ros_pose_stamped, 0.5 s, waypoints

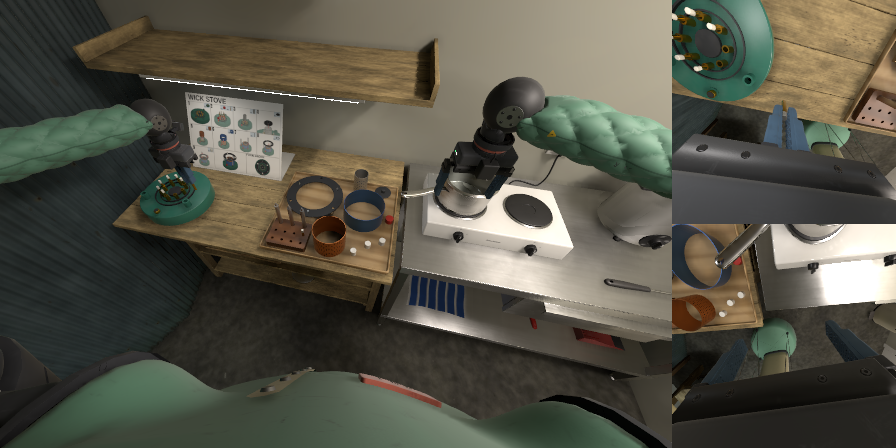R 586 -258 1125, 0 0 -100, 0 -100 0, 110. L 691 529 1001, 0 -1 -100, -14 -99 1, 7. Base. Camera 136 8 1557, 60 5 -80, 9 -100 0
right_pose: {position: {x: 0.5863, y: -0.2578, z: 1.1245}, orientation: {x: 1.000, y: 0.000, z: -0.001, w: 0.001}}
right_gripper: {position: 0.1100}
left_pose: {position: {x: 0.6915, y: 0.5291, z: 1.0010}, orientation: {x: 0.998, y: -0.069, z: 0.001, w: 0.003}}
left_gripper: {position: 0.0068}
base: {forward: 0.0000, left: 0.0000, turn_left: 0.000}

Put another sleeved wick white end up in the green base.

right_pose: {position: {x: 0.5862, y: -0.2588, z: 1.1245}, orientation: {x: 1.000, y: 0.000, z: 0.000, w: 0.000}}
left_pose: {position: {x: 0.7243, y: 0.6446, z: 0.9816}, orientation: {x: 0.998, y: -0.069, z: 0.002, w: 0.002}}
left_gripper: {position: 0.0000}
base: {forward: -0.0001, left: -0.0007, turn_left: 0.000}
